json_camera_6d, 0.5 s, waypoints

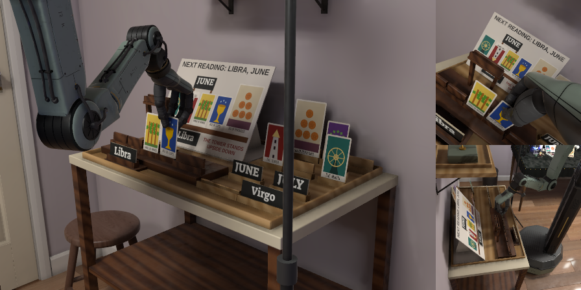R -138 -67 1376, -11 94 33, 65 -19 74, 0, tips 19 47 148, 28 63 150, 5 62 149, -16 60 145. Base. Camera 1272, -3 -96 -27
{"arm": {"position": [-0.138, -0.067, 1.376], "rotation": [-0.756, -0.296, 0.584, 0.646, -0.190, 0.739], "gripper": 0.000, "thumb": [0.019, 0.047, 0.148], "index": [0.028, 0.063, 0.150], "middle": [0.005, 0.062, 0.149], "ring": [-0.016, 0.060, 0.145]}, "base": [0.000, 0.000, 0.000]}

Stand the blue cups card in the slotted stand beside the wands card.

{"arm": {"position": [-0.141, -0.067, 1.380], "rotation": [-0.760, -0.258, 0.597, 0.645, -0.186, 0.741], "gripper": 0.000, "thumb": [0.019, 0.055, 0.146], "index": [0.027, 0.058, 0.148], "middle": [0.005, 0.062, 0.149], "ring": [-0.016, 0.057, 0.145]}, "base": [0.000, 0.000, 0.000]}
